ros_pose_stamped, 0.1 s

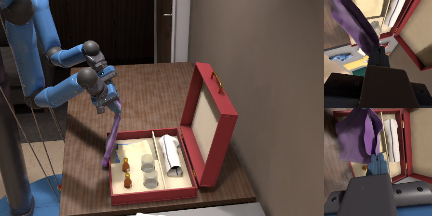R 418 -332 288, 46 30 -83, 88 -1 48, 2. L 420 -219 287, 41 -52 -75, 88 -1 48, 2. Base. Camera 365 -1736 1172, 14 84 -53, 99 -16 1
right_pose: {position: {x: 0.4177, y: -0.3318, z: 0.2885}, orientation: {x: 0.654, y: 0.700, z: 0.280, w: 0.068}}
right_gripper: {position: 0.0021}
left_pose: {position: {x: 0.4198, y: -0.2191, z: 0.2870}, orientation: {x: 0.709, y: 0.611, z: -0.014, w: 0.352}}
left_gripper: {position: 0.0024}
base: {forward: 0.0000, left: 0.0000, turn_left: 0.000}

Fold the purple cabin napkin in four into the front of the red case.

right_pose: {position: {x: 0.4159, y: -0.3316, z: 0.2894}, orientation: {x: 0.653, y: 0.700, z: 0.281, w: 0.069}}
right_gripper: {position: 0.0000}
left_pose: {position: {x: 0.4180, y: -0.2188, z: 0.2879}, orientation: {x: 0.709, y: 0.611, z: -0.013, w: 0.353}}
left_gripper: {position: 0.0057}
base: {forward: -0.0005, left: 0.0000, turn_left: 0.000}
